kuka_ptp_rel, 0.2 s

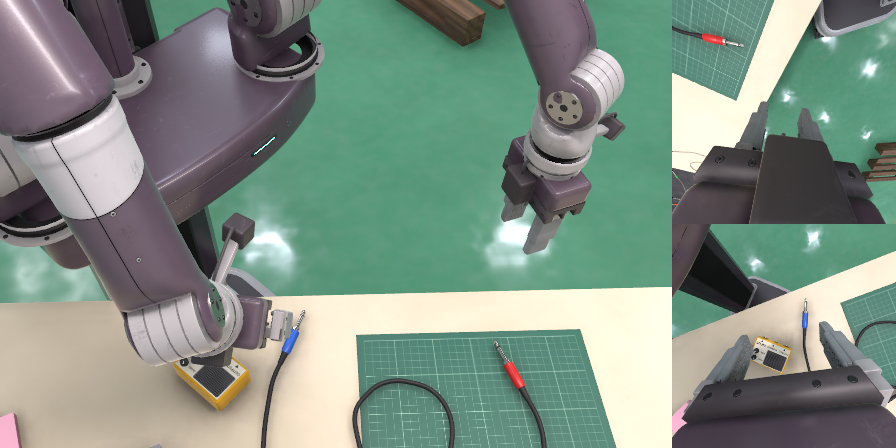R joints 4 15 28 116 34 47 23, 305 -116 118, -28 42 -86, 83 56 1, 94. L joints 3 34 6 100 -1 41 -120, 473 215 123, -2 1 -100, -89 45 2, 44. Torso joints 677. Base. Camera 634 -313 749, -42 46 -78, 73 68 0

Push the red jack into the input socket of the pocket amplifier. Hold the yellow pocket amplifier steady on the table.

R: PTP_REL {A1 6.36, A2 1.09, A3 2.05, A4 0.25, A5 4.17, A6 0.46, A7 -4.31}
L: PTP_REL {A1 -3.49, A2 4.42, A3 -0.32, A4 -4.82, A5 -0.21, A6 0.73, A7 -10.24}
